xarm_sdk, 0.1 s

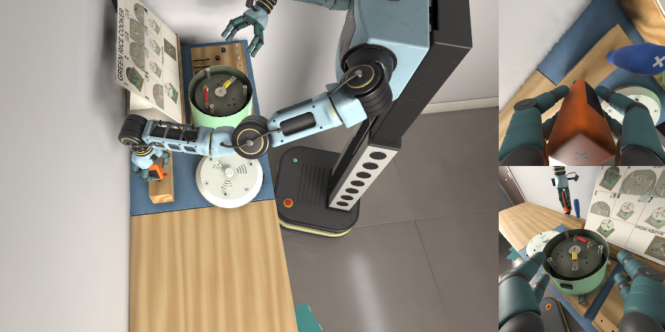R 437 -123 1020, 41 78 -47, 86 -50 -9, 100, tips 19 -58 131, 19 58 131, -19 58 131, -19 -58 131. L 601 359 944, -1 0 -100, -44 -90 0, 36, tips 19 26 131, 19 -26 131, -19 -26 131, -19 26 131. Base. Camera 237 772 1971, 7 -42 -90, -98 -20 2
right.set_servo_cartesian([436.6, -122.7, 1020.1, -169.0, -61.5, 50.0])
right.set_gripper_position(757)
right.move_thumb(18.6, -58.0, 130.8)
right.move_index(18.6, 57.8, 131.3)
right.move_middle(-18.6, 58.0, 130.9)
right.move_ring(-18.6, -57.6, 130.8)
left.set_servo_cartesian([601.4, 359.2, 944.0, 179.8, 0.2, -25.9])
left.set_gripper_position(273)
left.move_thumb(18.6, 26.2, 130.9)
left.move_index(18.6, -25.8, 131.1)
left.move_middle(-18.6, -25.7, 131.1)
left.move_ring(-18.6, 25.8, 131.1)
base.move(0.0, 0.0, 0.0)

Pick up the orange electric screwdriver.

right.set_servo_cartesian([428.7, -135.9, 1028.3, -178.0, -66.9, 65.1])
right.move_thumb(18.6, -57.2, 130.8)
right.move_index(18.6, 57.2, 131.3)
right.move_middle(-18.6, 58.0, 131.0)
right.move_ring(-18.6, -56.9, 130.8)
left.set_servo_cartesian([601.3, 359.4, 939.4, 180.0, 0.0, -25.9])
left.set_gripper_position(129)
left.move_thumb(18.6, 15.2, 130.9)
left.move_index(18.6, -14.8, 131.1)
left.move_middle(-18.6, -14.7, 131.1)
left.move_ring(-18.6, 14.8, 131.1)
base.move(-0.1, 0.1, 0.0)
